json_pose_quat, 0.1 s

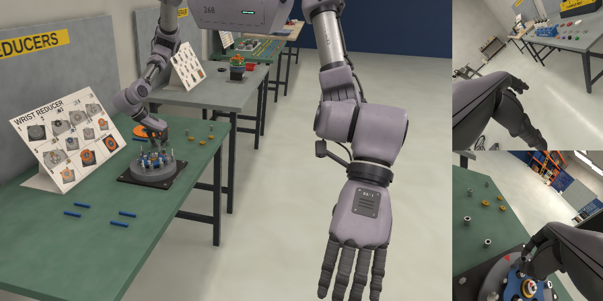R 43 -313 104, -1 0 -100, -64 77 1, 4, tips 15 32 124, 21 58 126, 5 44 66, -12 42 59, -27 39 53. L 592 425 300, 0 0 -100, -100 0 0, 96, tips 15 12 123, 26 -105 124, 5 -106 125, -16 -106 122, -40 -102 103. Base. Camera 1010 416 692, -81 -36 -46, -42 91 3
{"right": {"position": [0.043, -0.313, 0.104], "rotation": [0.006, 0.341, -0.940, -0.004], "gripper": 0.004, "thumb": [0.015, 0.032, 0.124], "index": [0.021, 0.058, 0.126], "middle": [0.005, 0.044, 0.066], "ring": [-0.012, 0.042, 0.059], "little": [-0.027, 0.039, 0.053]}, "left": {"position": [0.592, 0.425, 0.300], "rotation": [0.000, 0.707, -0.707, 0.000], "gripper": 0.096, "thumb": [0.015, 0.012, 0.123], "index": [0.026, -0.105, 0.124], "middle": [0.005, -0.106, 0.125], "ring": [-0.016, -0.106, 0.122], "little": [-0.040, -0.102, 0.103]}, "base": [0.000, 0.000, 0.000]}

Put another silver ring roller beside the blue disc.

{"right": {"position": [0.043, -0.312, 0.098], "rotation": [0.015, 0.341, -0.940, -0.008], "gripper": 0.000, "thumb": [0.017, 0.038, 0.123], "index": [0.021, 0.053, 0.124], "little": [-0.028, 0.040, 0.053]}, "left": {"position": [0.593, 0.425, 0.300]}}
